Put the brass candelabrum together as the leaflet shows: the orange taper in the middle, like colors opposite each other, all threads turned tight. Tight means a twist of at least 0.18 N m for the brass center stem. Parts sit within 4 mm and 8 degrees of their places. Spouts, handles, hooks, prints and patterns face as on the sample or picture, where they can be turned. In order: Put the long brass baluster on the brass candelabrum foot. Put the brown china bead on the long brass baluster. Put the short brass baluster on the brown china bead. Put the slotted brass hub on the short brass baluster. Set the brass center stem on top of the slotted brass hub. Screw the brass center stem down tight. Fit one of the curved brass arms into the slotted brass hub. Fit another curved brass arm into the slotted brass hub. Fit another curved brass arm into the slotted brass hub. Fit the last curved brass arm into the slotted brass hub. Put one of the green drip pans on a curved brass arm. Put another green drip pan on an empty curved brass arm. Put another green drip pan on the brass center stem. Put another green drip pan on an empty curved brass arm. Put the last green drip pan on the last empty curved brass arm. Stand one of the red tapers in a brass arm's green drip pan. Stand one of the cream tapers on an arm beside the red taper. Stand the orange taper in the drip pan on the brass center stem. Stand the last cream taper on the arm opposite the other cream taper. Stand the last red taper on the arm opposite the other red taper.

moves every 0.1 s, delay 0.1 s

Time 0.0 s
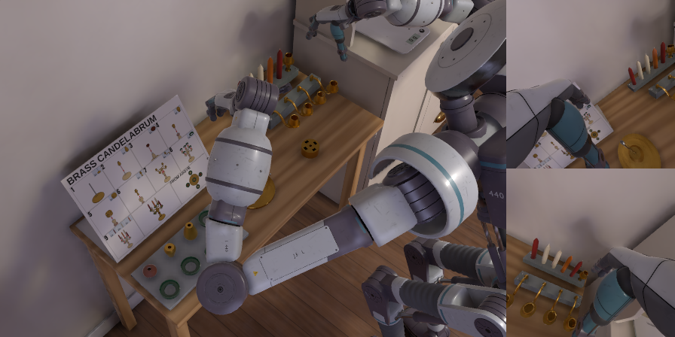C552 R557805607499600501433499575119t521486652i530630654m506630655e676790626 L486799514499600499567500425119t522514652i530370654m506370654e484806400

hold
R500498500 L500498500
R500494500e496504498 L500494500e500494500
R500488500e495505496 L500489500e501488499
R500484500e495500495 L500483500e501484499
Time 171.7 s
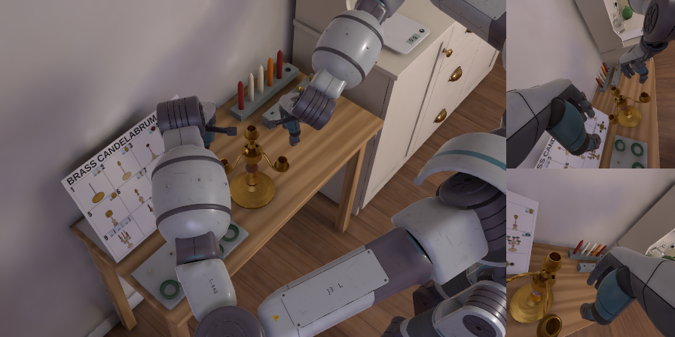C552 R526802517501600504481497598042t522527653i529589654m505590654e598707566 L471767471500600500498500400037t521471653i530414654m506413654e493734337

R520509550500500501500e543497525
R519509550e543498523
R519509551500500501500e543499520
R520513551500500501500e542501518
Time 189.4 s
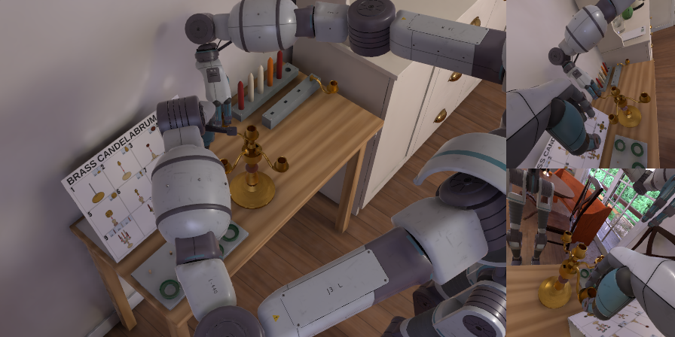C552 R478806533503600499515498401018t522538653i530578654m505575654e573733538 L471767471500600500498500400037t521471653i530414654m506413654e492734337

R500508500
R501510500500500501500
R500507500
R500504500
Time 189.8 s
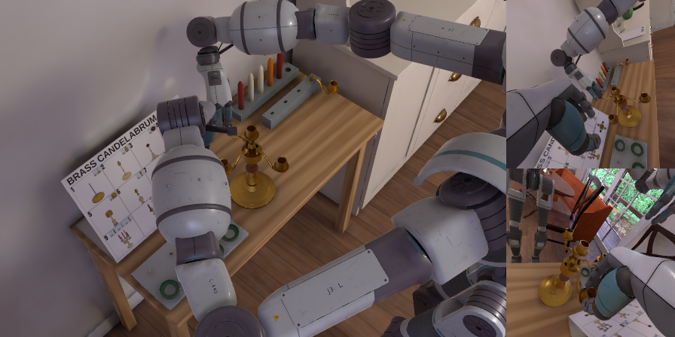C552 R478809533502600499515499401018t522538653i530578654m505575654e574734539 L471767471500600500498500400037t521471653i530414654m506413654e493735337

hold
hold
Rt502517495i499486495m501496498
Rt501506499i500495499m500499500
Rt500499500i500501500m500501500
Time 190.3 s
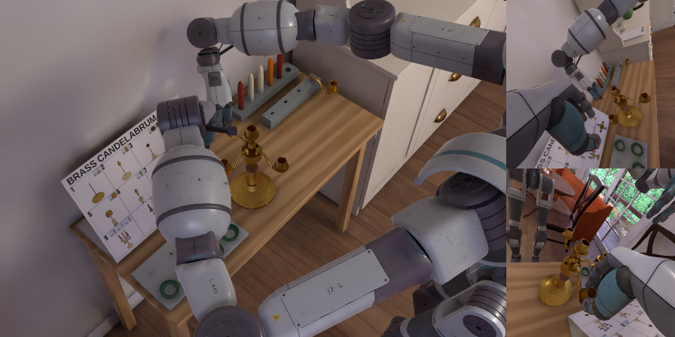C552 R478810533502600499515499401019t522537653i530578654m506575654e573735538 L471767471500600500498500400037t521471653i530414654m506413654e493734337

hold
Ri500501500m500501500
R500500500t500500499i500501500m500501500
Rt500498500i500503500m500503500
Rt500494500i500508500m500510500
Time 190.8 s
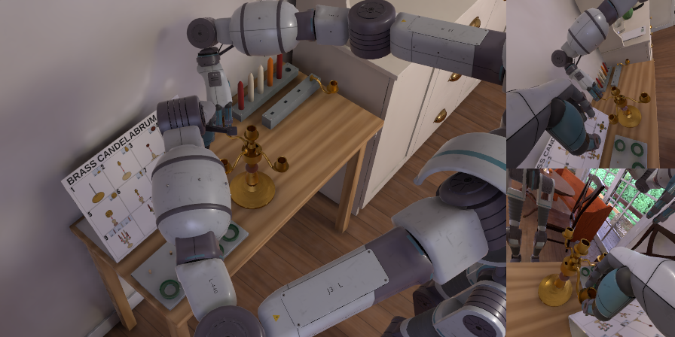C552 R478810533502600499515499401023t521535653i530580655m505576655e573735538 L471767471500600500498500400037t521471653i530414654m506413654e493734337

Rt500492500i500507500m500510500
Rt500495500i500504500m500507500
Rt500499500
hold
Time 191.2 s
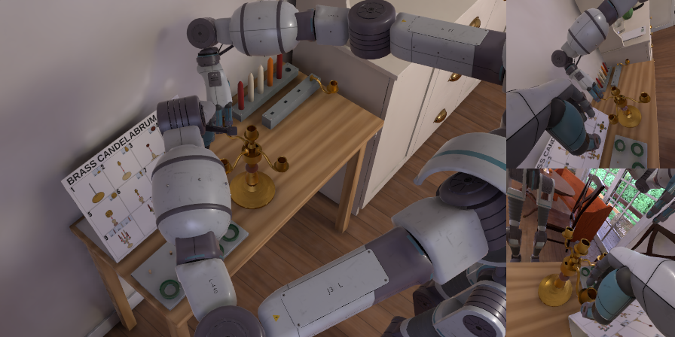C552 R478810533502600499515499401037t521529653i530587655m505586655e573735538 L471767471500600500498500400037t521471653i530414654m506413654e493734337

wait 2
R500490500t500498500i500502500m500502500
R501478501500501500500e505486510
R505466506500506500500e516479525
R512462511499512500500e528479539
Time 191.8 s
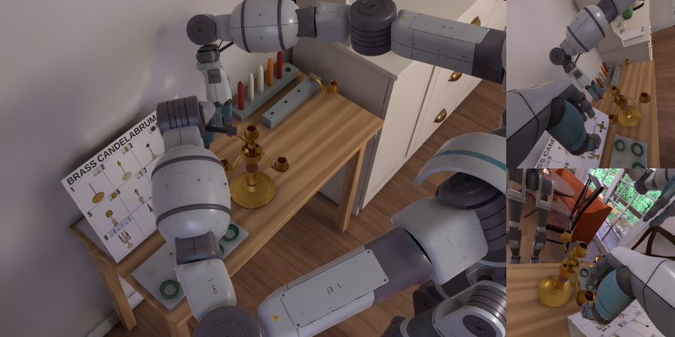C552 R478805533502600499514499401040t521528653i530588655m505588655e575732541 L471767471500600500498500400037t521471653i530414654m506413654e493734337

R522470520499519500500e545485552
R529478527499525500500e558489557
R534487530498529500500e566493555
R536493530498530500500e568495548
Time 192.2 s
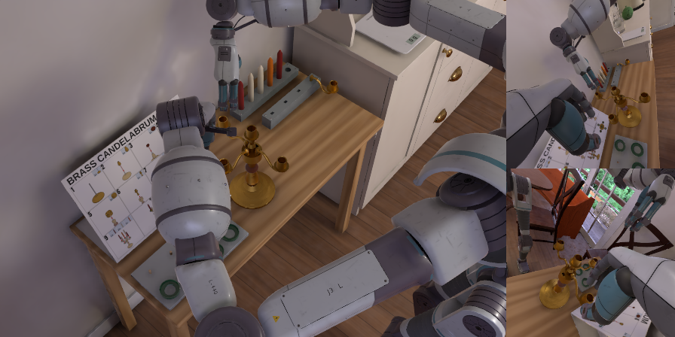C552 R486792541502600499488500401042t521527653i530589655m505589655e593724561 L471767471500600500498500400037t521471653i530414654m506413654e493734337

R536500529499531500500e568496540
R534503528499531500500e566495533
R533506528499531501500e562494527
R532509527499531501500e559492522
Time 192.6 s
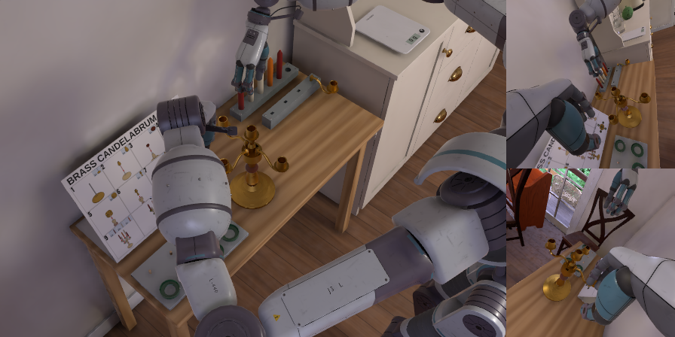C552 R499791552501600498449499414042t521527653i530589655m505589655e622721579 L471767471500600500498500400037t521471653i530414654m506413654e493734337

R531509527499531500500e555489517
R531510526499530500500e550486513
R530512525499530501500e546483510
R529512524500530501500
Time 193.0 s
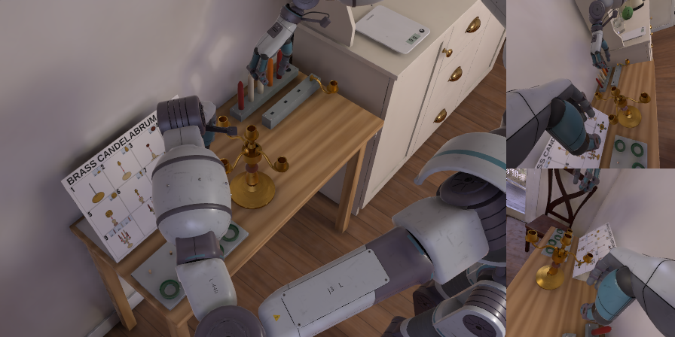C552 R515795565499600497413498451042t521527653i530589655m505589655e645716586 L471767471500600500498500400037t521471653i530414654m506413654e493734337

R528512522500529500500
R525512521500528500500
R525513520500527500500e531506502
R525514521500528500500e536528501
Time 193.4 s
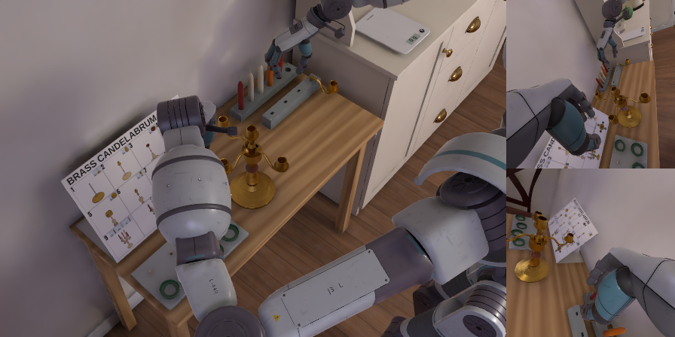C552 R527800575497600497400497493042t521527653i530589655m505589655e661708588 L471767471500600500498500400037t521471653i530414654m506413654e493734337

R527516523500530500500e533530500
R528516525501531500500
R528518524501531500500
R527519524501531500500
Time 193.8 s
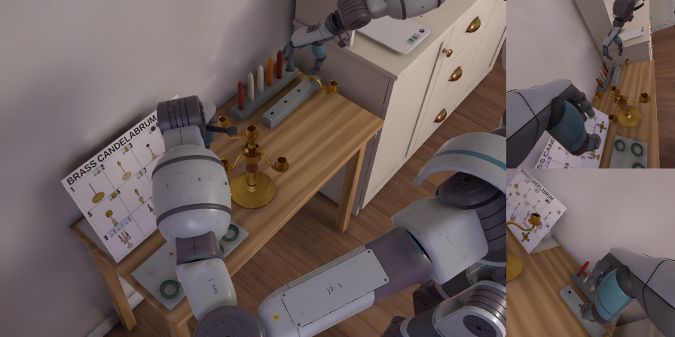C552 R539807584495600498407496536042t521527653i530589655m505589655e675719588 L471767471500600500498500400037t521471653i530414654m506413654e492735337

R528520524501531500500
R529522525501531500500e509514497
R530525526501531499500e504512498
R529527527501531499500e500514498
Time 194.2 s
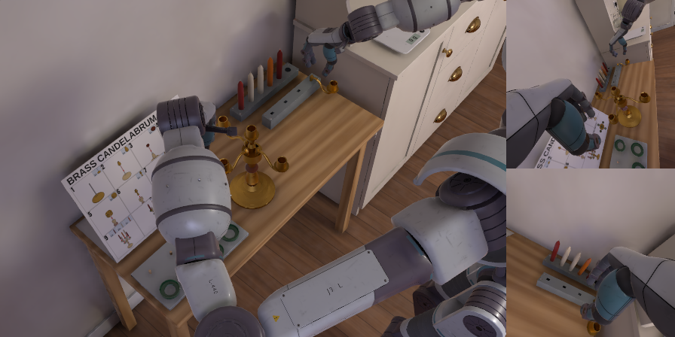C552 R549814593494600500429496570042t521527653i530589655m505589655e682726587 L471767471500600500498500400037t521471653i530414654m506413654e492735337

R529532525501530499500e497517498
R526534525501528499500e494518497
R521534520501522498500e491517497
R511529511e491514498
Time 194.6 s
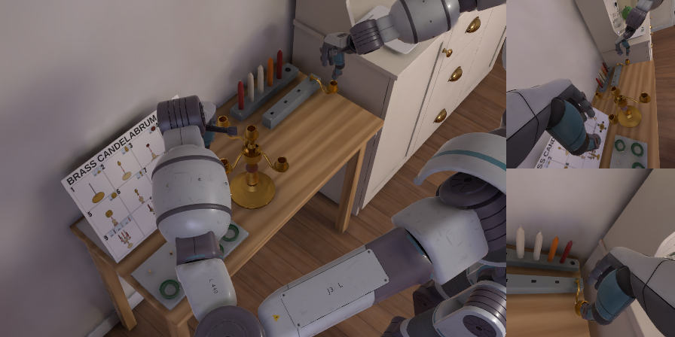C552 R563828606494600503472495596042t521527653i530589655m505589655e682733586 L471767471500600500498500400037t521471653i530414654m506413654e493734337

R503521504501503499500e494509499
R501511500
hold
hold
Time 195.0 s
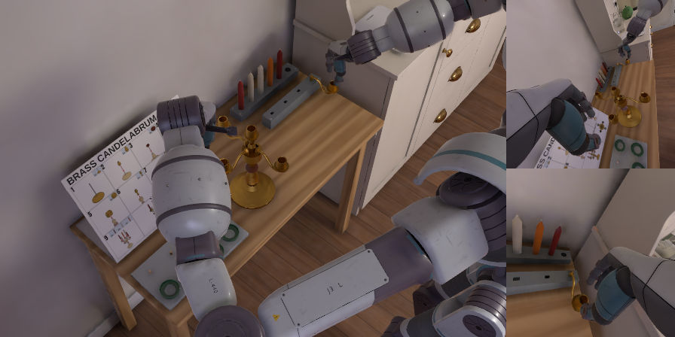C552 R566837609495600504481495598042t521527653i530589655m505589655e680737585 L471767471500600500498500400037t521471653i530414654m506413654e493734337

hold
R500507501
R500514502
R500521502500500499500
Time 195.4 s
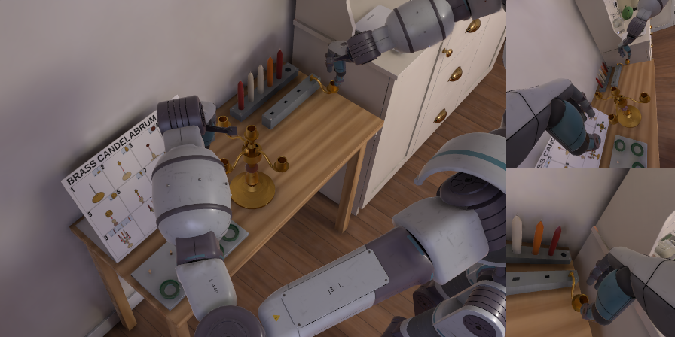C552 R566838609496600505481495598042t521527653i530589655m505589655e679737585 L471767471500600500498500400037t521471653i530414654m506413654e493734337

R499523501501500499500
R499519501501500499500
R500512501
hold
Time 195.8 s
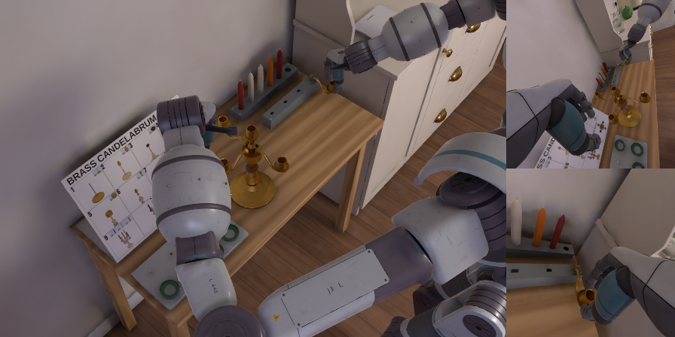C552 R566847610497600505481494598042t521527653i530589655m505589655e676742584 L471767471500600500498500400037t521471653i530414654m506413654e493734337

hold
R500500499
hold
hold
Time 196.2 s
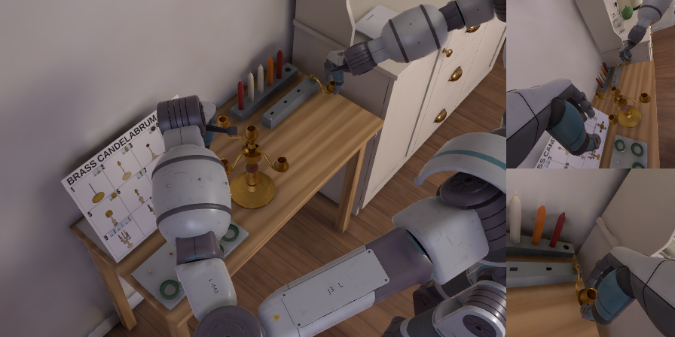C552 R566848610497600505481494598042t521527653i530589655m505589655e676743584 L471767471500600500498500400037t521471653i530414654m506413654e493734337

hold
Rt500503500i500496500m500496500
Rt500505500i500495500m500495500
Ri500495500m500495500
Rt500504500i500495500m500495500
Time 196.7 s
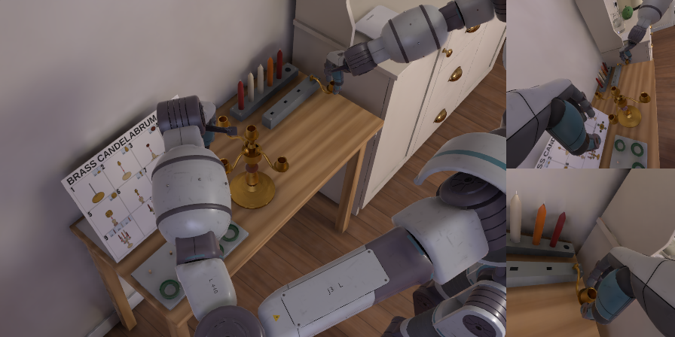C552 R566849610497600505481494598036t521529653i530586655m505586655e676743584 L471767471500600500498500400037t521471653i530414654m506413654e493734337

Rt500503500i500495500m500495500
Rt500503500i500495500m500495500
Rt500503500i500495500m500494500
Rt500504500i500495500m500494500
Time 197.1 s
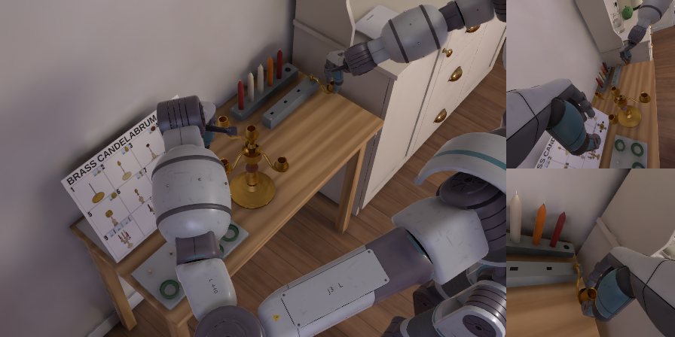C552 R566849610497600505481494598026t521533653i530580655m505580655e676743584 L471767471500600500498500400037t521471653i530414654m506413654e493734337

Rt500499500i500499500m500494500
Rm500494500
Rt500502500i500497500m500499500
Rt501512498i500491498m501498499
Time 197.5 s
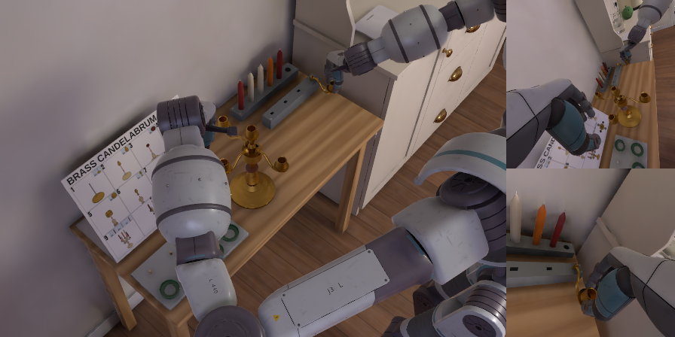C552 R566848610497600505481494598022t521533653i530578655m505574655e676743584 L471767471500600500498500400037t521471653i530414654m506413654e493734337

Rt502521495i499486496m501496497
Rm501494497
Rt501520494i499486495m500493497
Ri500485495
hold
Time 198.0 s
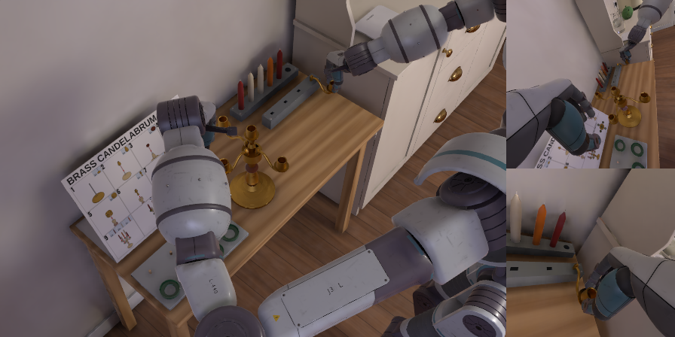C552 R566849610497600505481494598019t521536653i530577655m506573655e676743584 L471767471500600500498500400037t521471653i530414654m506413654e493734337

Rt502521494
hold
R499497502498500499500t502524493i499483494m501492497e497494502
R498492504495500497500t502525492i498482493m501491496
R497485504495500497500t503527491i498481493
R498482502
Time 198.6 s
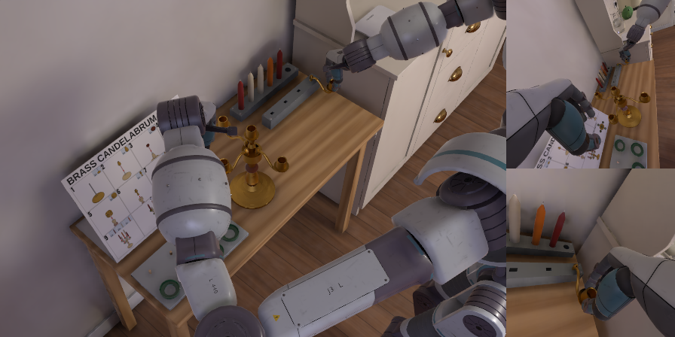C552 R566847610499600502481498598018t521536653i531576655m506573655e675741585 L471767471500600500498500400037t521471653i530414654m506413654e493734337

R500480501
R501478500
R497473495500496500500e506486503
R491465486500489499500e506481503
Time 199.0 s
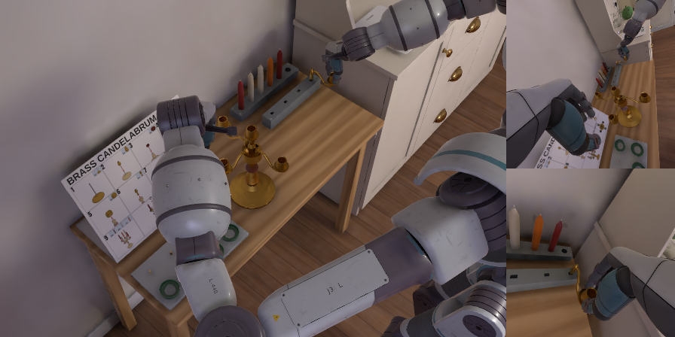C552 R566839611500600500481500598018t521536653i530576655m506573654e677737585 L471767471500600500498500400037t521471653i530414654m506413654e493734337

R485461476500482498500e506481503
R481461468501477498500e504482502
R480467462501475498500e501485502
R477468461501473499500e497486502
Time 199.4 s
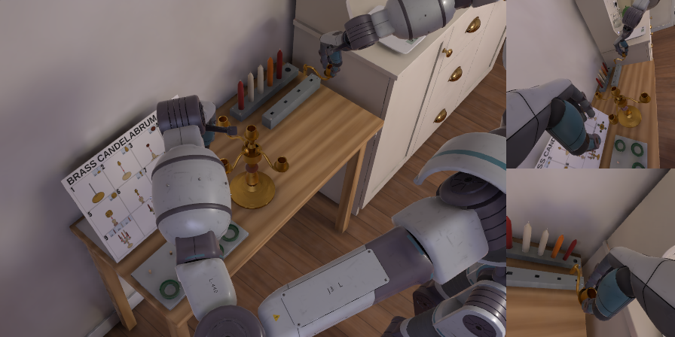C552 R560823601503600501458500591018t521536653i530576655m506573654e679729587 L471767471500600500498500400037t521471653i530414654m506413654e493734337

R476474458501472498500e494487503
R475476457501471498500e490488502
R474477456501471499500e488488502
R474479455501470500500e485488502
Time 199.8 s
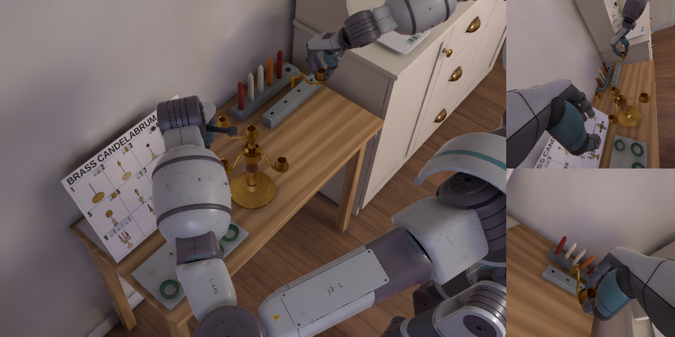C552 R550811583505600506424500565018t521536653i530576655m506573654e676724588 L471767471500600500498500400037t521471653i530414654m506413654e493735337

R474484453501470499500e480490502
R473483454502471500500e477489501
R472484454502473500500e474488500
R473487454501474500500e470489499
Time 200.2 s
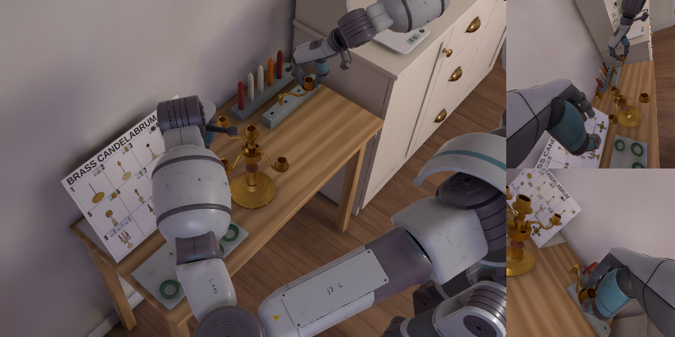C552 R538802564502599511403499526018t521536653i530576655m506573654e668718588 L471767471500600500498500400037t521471653i530414654m506413654e492735337

R472489454501475500500e467490498
R472492455500478501500e465492497
R475496463500485501500e468495496
R482503475500493500500
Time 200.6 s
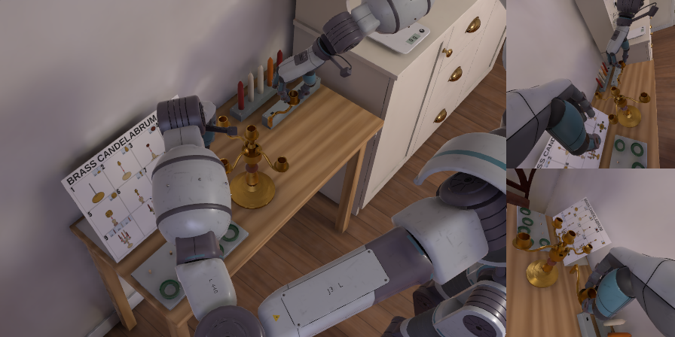C552 R528798546498599514400499493018t521536653i530576655m506573654e653714588 L471767471500600500498500400037t521471653i530414654m506413654e492735337

R489505486
hold
hold
hold
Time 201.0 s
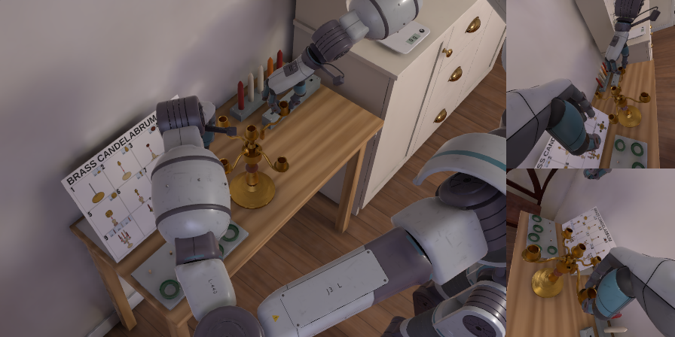C552 R520799536497599514401499483018t521536653i530576655m506573654e645715586 L471767471500600500498500400037t521471653i530414654m506413654e492735337

hold
R495502494498501501500
R490503490497501501500
R490504491
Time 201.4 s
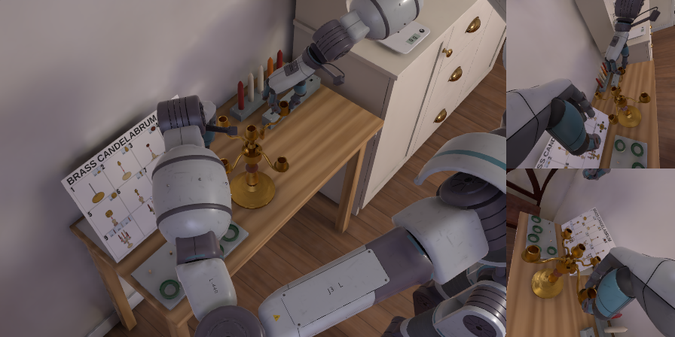C552 R520799536496599513401498484018t521536653i530576655m506573654e645716586 L471767471500600500498500400037t521471653i530414654m506413654e493734337

R493503493
R497503496500500501500
R500501499
hold
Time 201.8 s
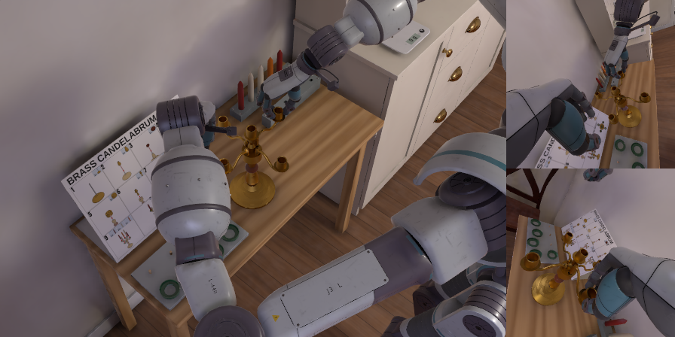C552 R516800532496599512401498484018t521536653i530576655m506573654e641718585 L471767471500600500498500400037t521471653i530414654m506413654e492735337

hold
hold
R499501501
R499502502500499499500
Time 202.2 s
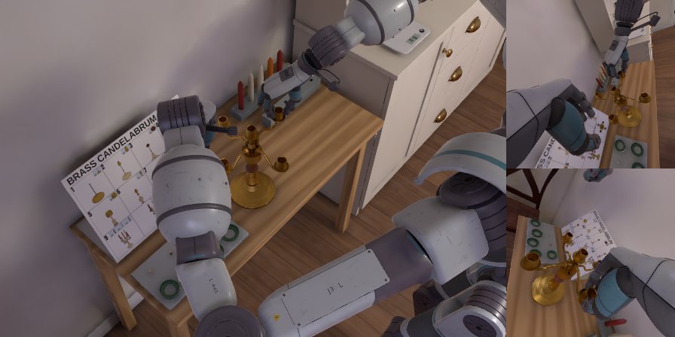C552 R517800532495599512401497484018t521536653i530576655m506573654e642718585 L471767471500600500498500400037t521471653i530414654m506413654e493734337

R499503501500498499500
R500503500
R501504499499500500500
R501503498
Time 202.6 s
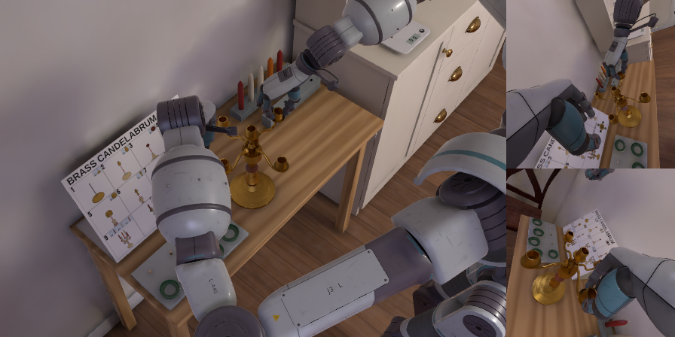C552 R516802533496599512402498482018t521536653i530576655m506573654e641718585 L471767471500600500498500400037t521471653i530414654m506413654e493734337

R500502500498500499500
R500502501497500499500
R499503503496500499500
R499503504496500499500e500497500
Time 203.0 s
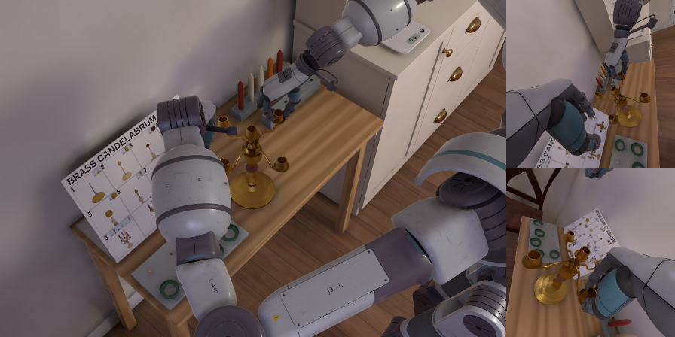C552 R517803533497600508402498482018t522536653i530576655m506573654e642719585 L471767471500600500498500400037t521471653i530414654m506413654e493734337

R498502504496500499500
R498502503497500499500
R499504503497500499500
R499503503496500499500
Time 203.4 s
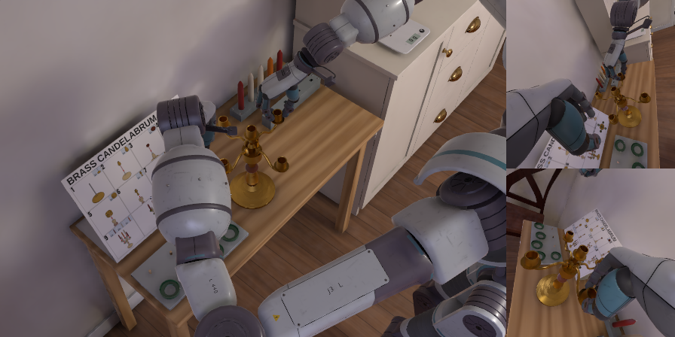C552 R516804534498600503402499482018t521536653i530576655m506573654e641718585 L471767471500600500498500400037t521471653i530414654m506413654e493734337

R499502503496500499500
R499502503t502526491
R499501502499500500500
hold
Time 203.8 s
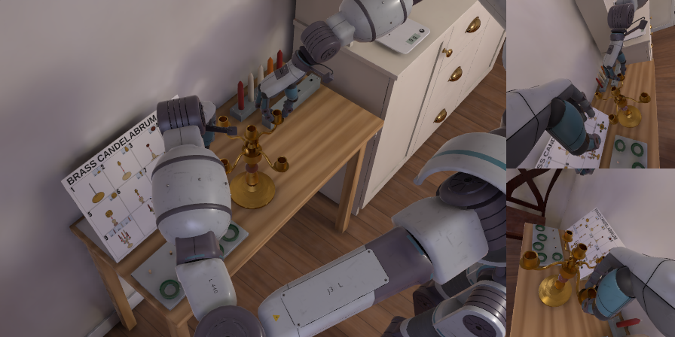C552 R516806535500600498402500482018t521536653i530576655m506573654e642718585 L471767471500600500498500400037t521471653i530414654m506413654e493734337

hold
R500504499
R501508499500501501500
R501509499
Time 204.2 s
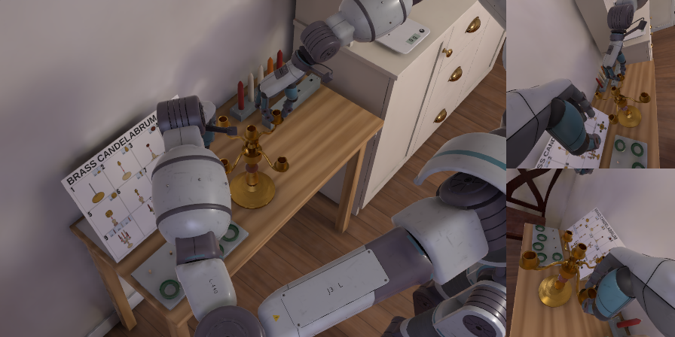C552 R515806535500600498402499482018t521536653i530576655m506573654e641719585 L471767471500600500498500400037t521471653i530414654m506413654e493734337

R500507500
hold
hold
hold
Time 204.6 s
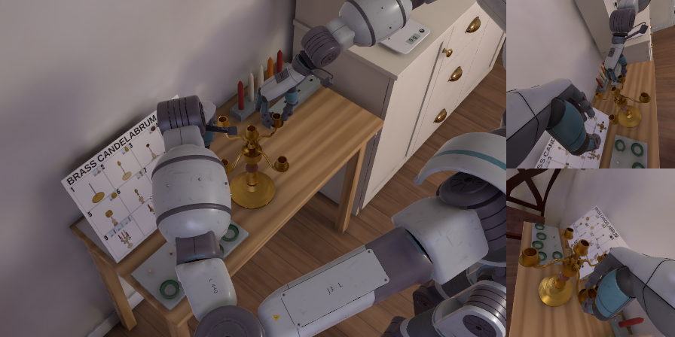C552 R516809535499600498401499483018t521536653i529576655m506573654e642721585 L471767471500600500498500400037t521471653i530414654m506413654e493734337

R500501500t501514496i500490497m500496498
Rt500499500i500499500m500499500
Ri500501500m500501500
hold
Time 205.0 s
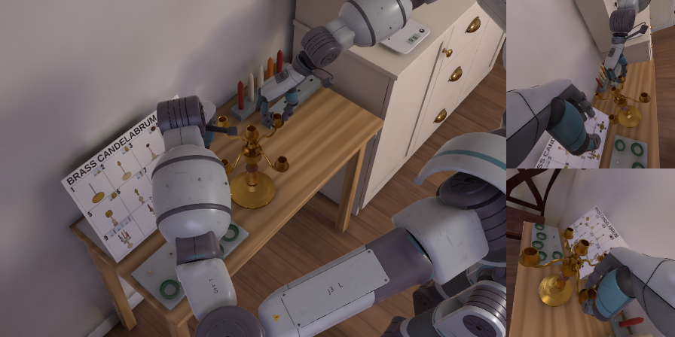C552 R516810535499600498401499483021t521534653i530577655m505573655e642721585 L471767471500600500498500400037t521471653i530414654m506413654e493734337

Rt500501500i500501500m500502500
Rt500500499i500501500
Rt500496500i500506500m500506500
Rt501493500i500509500m500512500
Rt501493500
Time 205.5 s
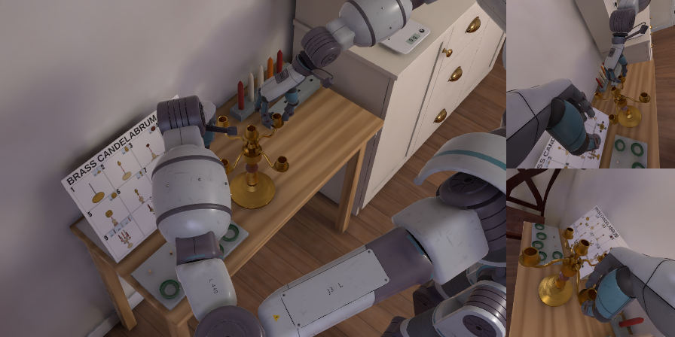C552 R516810535499600498401499483025t521532653i530579655m505576655e642721585 L471767471500600500498500400037t521471653i530414654m506413654e493734337

Rt501497500
Rt500501500
Rt500503500
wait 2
R500490500 L497510501t500504500i500496500m500496500
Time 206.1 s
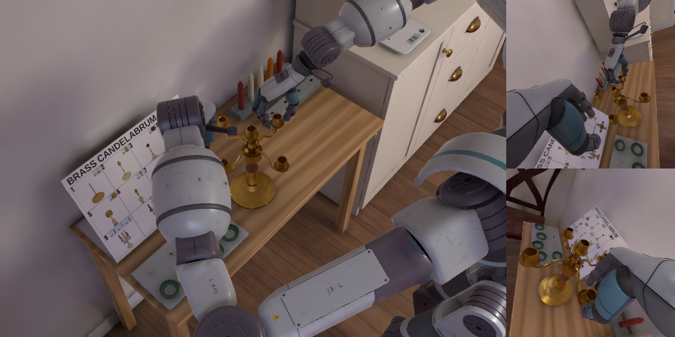C552 R516810535499600498401499483038t522529653i530587655m505587655e642721585 L471767471500600500498500400037t521471653i530414654m506413654e493734337

R501479501e502485502 L493521502500499500500t500508500i500492500m500493500
R505468506 L488533502500497500500t500511500i500489500m500490500e502507499
R512463511501500499500 L484542501500495500500t500511500i500489500m500489500e503508499
R520462519 L483547501500494501500t500509500i500492500m500492500e503512500
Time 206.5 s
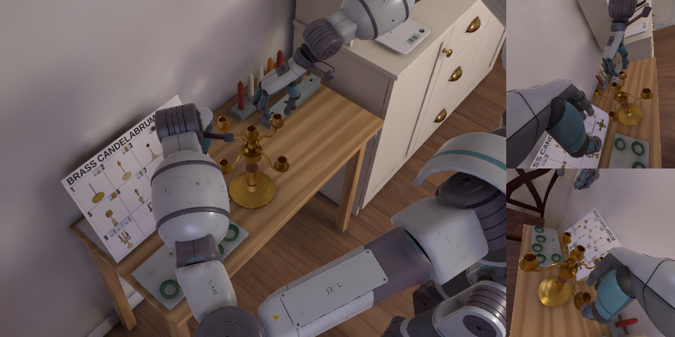C552 R517802536499600498401498483038t522529653i530587655m505587655e644716586 L468776472501600500500500400051t521477653i530406654m506406654e493737338

R527468525 L485551502500494501500m500495500e503515502
R532474530 L488552504500494500500
R533475532 L489549506501493501500
R535481533 L494552507501492501500
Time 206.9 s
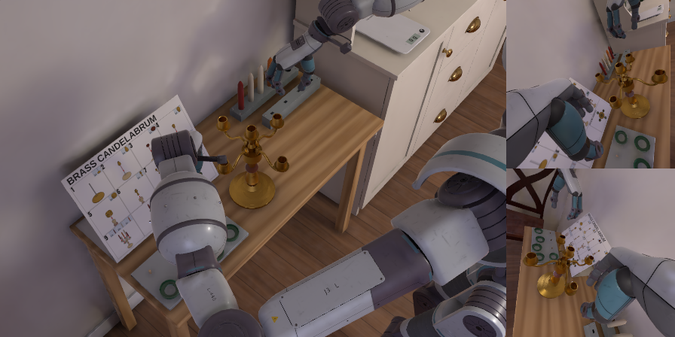C552 R527787546499600499401499483038t522529653i530587655m505587655e659708588 L461797472501600500509500400067t521486653i530398654m505398654e494743339

R534483533500501499500e544494500 L497553507500492501500
R535485534e543494498 L501552509500493501500
R536487535e543497496 L504551510501493501500
R536488535e542500495 L508551512501493501500
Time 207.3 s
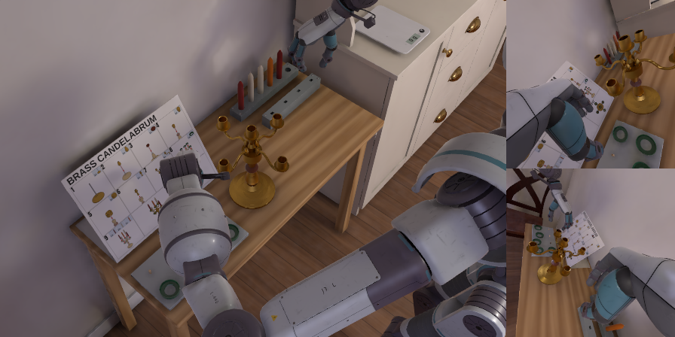C552 R543779560499600499401499484038t522529653i530587655m505587655e679705588 L460820476500600500520500402068t521486653i530398654m505398654e496752342

R536489534e540500493 L510550512500494501500
R537491534501500499500e539502492 L512551512500494500500
R536489535e537501491 L511545511501495501500
R536492535500501499500e534502491 L509538507500497501500
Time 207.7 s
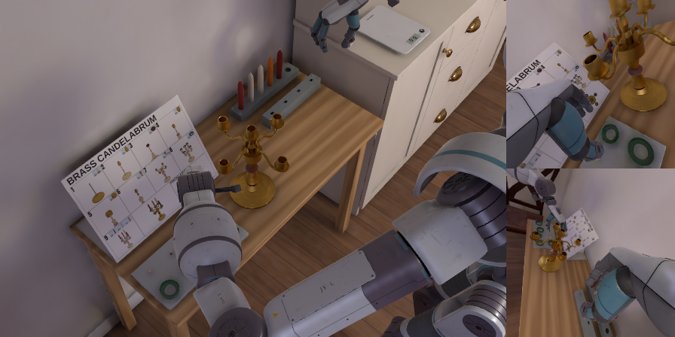C552 R559774575499600500401499484038t522529653i530587655m505587655e697706585 L463841481500600501529501404068t521486653i530398654m505398654e498763348

R536489535e533502490 L504525503
R535488533e529502490 L501511502
R533490531e526502490
R526492524
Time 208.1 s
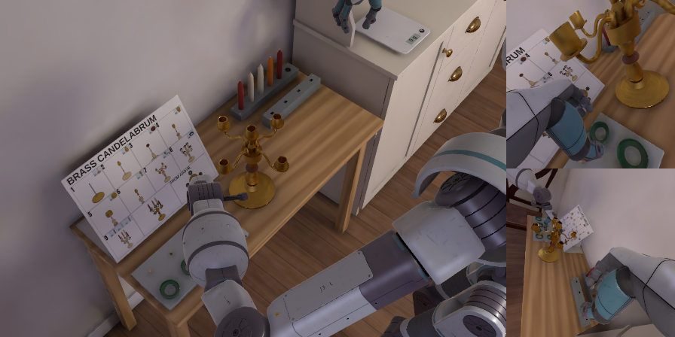C552 R575769590500600500401500485038t522529653i530587655m505587655e712707580 L466853483499600501531501405068t521486653i530398654m506398654e500770351

R517494516
R508499508
hold
L499500500
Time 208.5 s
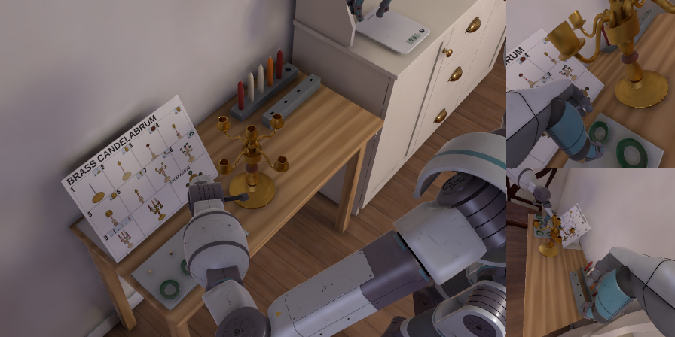C552 R584767598500600500401500485038t522529653i530587655m505587655e718708578 L466853483499600501531501405068t521486653i530398654m506398654e501770351

hold
L501501500
L501507500
L500514500
